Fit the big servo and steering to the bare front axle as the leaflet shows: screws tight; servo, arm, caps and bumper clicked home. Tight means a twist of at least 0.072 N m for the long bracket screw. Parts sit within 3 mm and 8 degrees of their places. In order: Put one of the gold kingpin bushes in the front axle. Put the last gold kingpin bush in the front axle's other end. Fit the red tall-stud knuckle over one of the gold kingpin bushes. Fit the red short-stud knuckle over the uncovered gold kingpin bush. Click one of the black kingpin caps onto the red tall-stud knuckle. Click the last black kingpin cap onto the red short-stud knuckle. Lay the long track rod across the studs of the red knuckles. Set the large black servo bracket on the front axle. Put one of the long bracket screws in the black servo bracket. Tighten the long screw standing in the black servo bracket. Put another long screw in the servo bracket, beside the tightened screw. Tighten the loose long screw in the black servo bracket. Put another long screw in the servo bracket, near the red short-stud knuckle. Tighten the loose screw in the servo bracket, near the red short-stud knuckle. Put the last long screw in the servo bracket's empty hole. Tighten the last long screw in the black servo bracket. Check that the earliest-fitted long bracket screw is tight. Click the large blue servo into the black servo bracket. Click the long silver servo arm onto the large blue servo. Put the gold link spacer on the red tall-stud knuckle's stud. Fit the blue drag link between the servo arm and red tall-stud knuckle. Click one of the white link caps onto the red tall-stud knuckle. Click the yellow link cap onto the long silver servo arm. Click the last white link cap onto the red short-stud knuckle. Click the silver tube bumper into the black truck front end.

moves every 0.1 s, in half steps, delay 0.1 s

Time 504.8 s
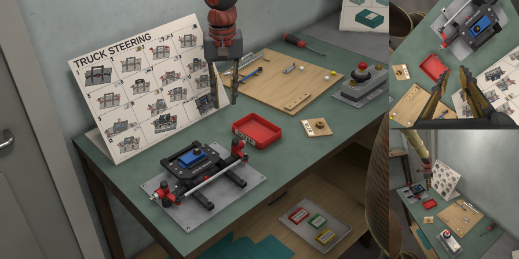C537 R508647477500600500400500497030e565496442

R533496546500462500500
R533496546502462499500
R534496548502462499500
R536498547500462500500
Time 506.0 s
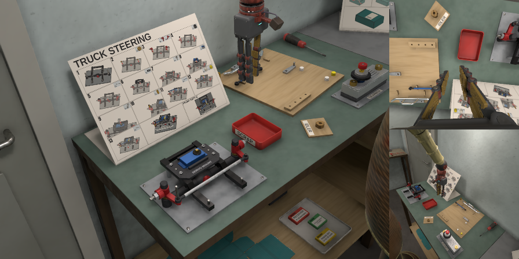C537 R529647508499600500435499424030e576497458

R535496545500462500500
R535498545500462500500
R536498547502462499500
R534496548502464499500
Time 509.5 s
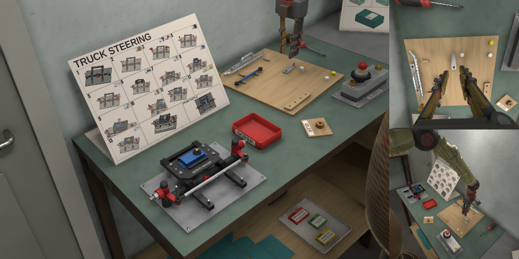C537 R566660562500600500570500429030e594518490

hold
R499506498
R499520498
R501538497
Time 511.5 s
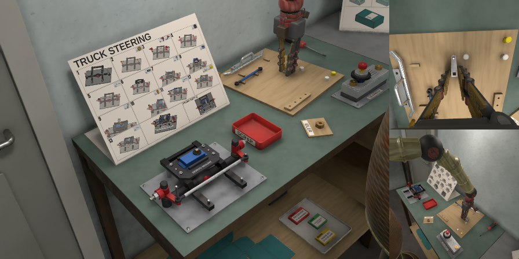C537 R565677562500600500570500429019e592530495

hold
hold
hold
hold
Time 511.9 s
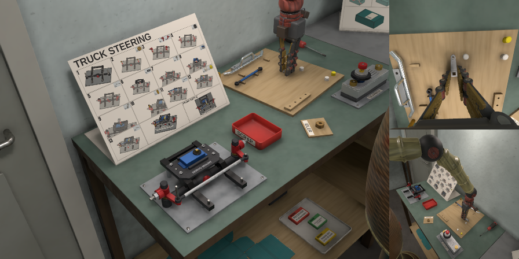C537 R565677562500600500570500429017e592530495

hold
R501484497
R501466497
R502438499
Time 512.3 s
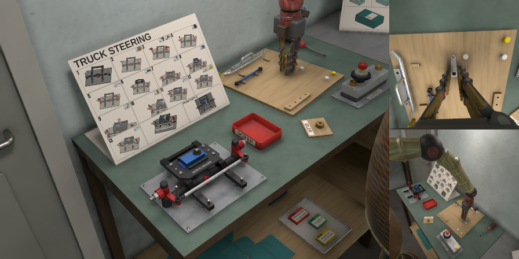C537 R565675562500600500570500429017e592529495

R501416497
R496398493500502500500
R490396482500506500500
R477412461498514501500
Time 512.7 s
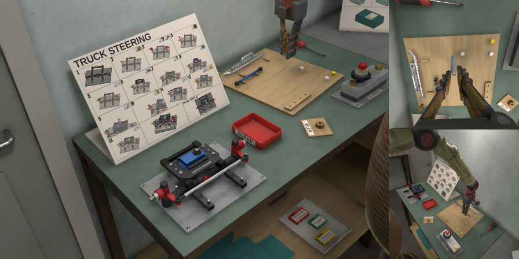C537 R565655560500600501569501428017e594514488

R462436441497524499500
R450464421497532499500
R443482411500536500500
R441494405500536500500
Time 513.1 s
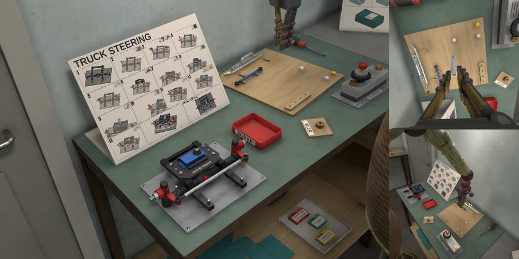C537 R557646548500600500555500416017e591505480

R441496405498536501500
R441498407498538501500
R444498409498538501500
R443498407498538501500
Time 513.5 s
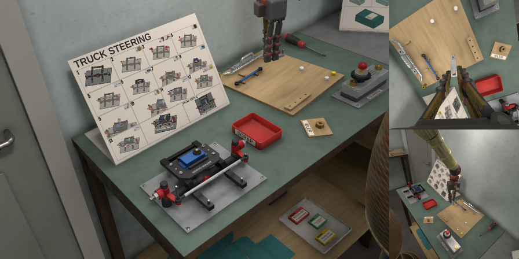C537 R543646529500600501530501405017e585500470

R443496407498538501500
R443496407498538501500
R444496409499536503500
R444496409499536503500
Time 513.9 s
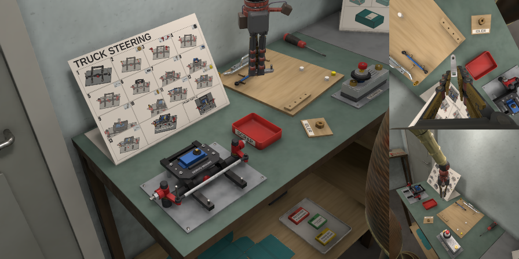C537 R530646509500600501503501400017e578497460

R444498409498538501500
R442496409500538500500
R444498409500538500500
R444496409499538503500
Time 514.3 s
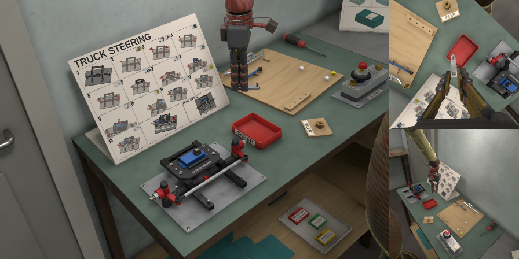C537 R518646490501600501476501403017e571496450

R444496409499538503500
R445496411498538501500
R442496409498536501500
R442496409499536503500
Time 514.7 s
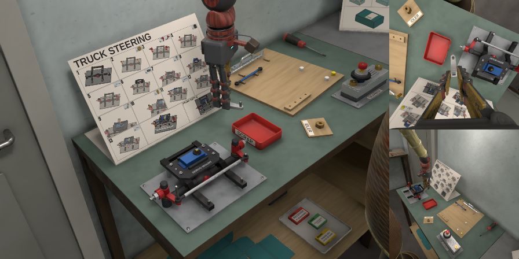C537 R505646470501600501450501414017e564495440

R442498409499538503500
R447502412498536501500
R449506419498534501500
R462518439499526503500
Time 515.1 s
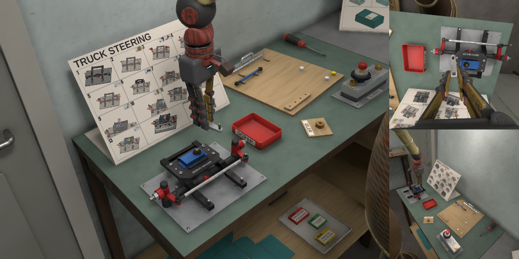C537 R492647452501600501429501430017e558497430

R477530459499518503500
R490532480
R500524494
R502514499
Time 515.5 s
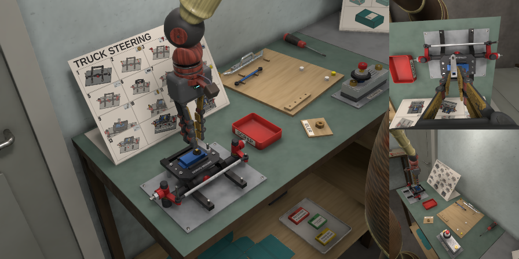C537 R487653444500600500421500438017e552502426

R503506501500500500500
R504502499
R504500499
hold
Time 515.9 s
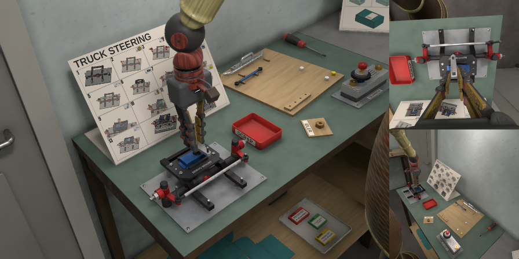C537 R487656444500600500421500438017e550504426

hold
R502496499
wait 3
R504496501
hold
R504496501
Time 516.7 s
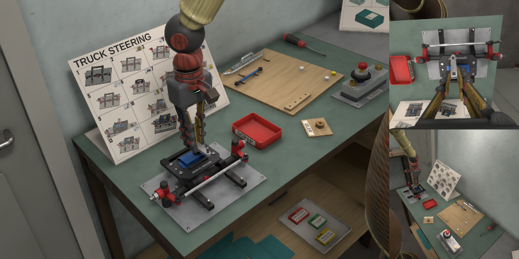C537 R487656444500600500422500438017e550504426

hold
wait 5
R504500499
R504506501
R503508501
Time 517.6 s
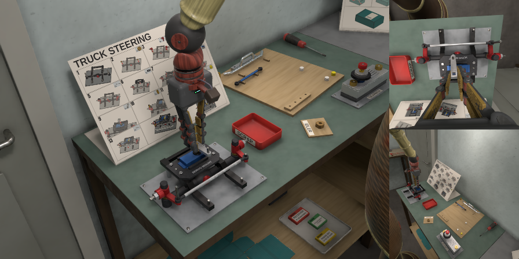C537 R487656444500600500422500438017e550504426

R502506499
R502506499
R504508499
R504508499
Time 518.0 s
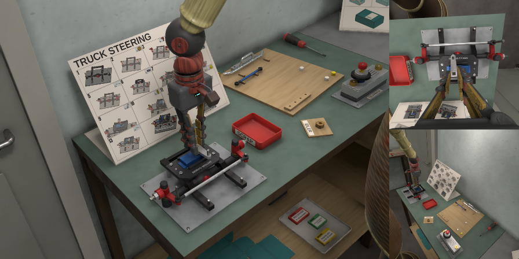C537 R487659444500600500422500438017e549506427

R504508499
R504506499
R504504499
R504496499
